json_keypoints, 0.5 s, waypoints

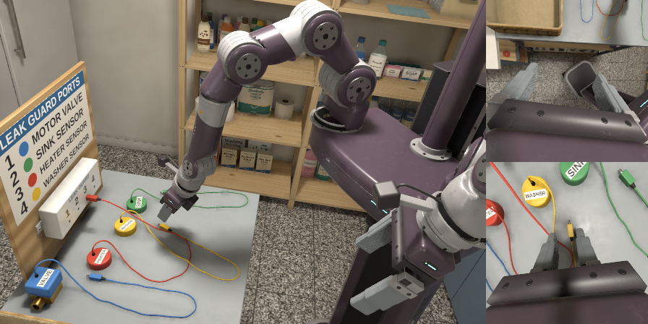R 447 -335 80, 24 -35 -90, -82 -57 0, 32. L 344 216 412, 27 -34 -90, -70 -72 6, 94. Base. Camera 696 426 832, -43 -69 -58, -88 47 10
{"right": {"points": [417.7, -292.6, 189.0, 467.9, -320.0, 80.4, 425.5, -349.7, 80.6]}, "left": {"points": [311.5, 256.5, 519.6, 304.1, 174.8, 415.1, 383.5, 256.4, 407.9]}, "base": [0.0, 0.0, 0.000]}

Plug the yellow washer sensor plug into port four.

{"right": {"points": [411.0, -289.2, 171.3, 460.7, -317.1, 62.6, 418.0, -346.5, 63.0]}, "left": {"points": [312.0, 255.8, 519.3, 304.7, 174.0, 414.8, 384.0, 255.6, 407.6]}, "base": [0.1, 0.1, 0.001]}
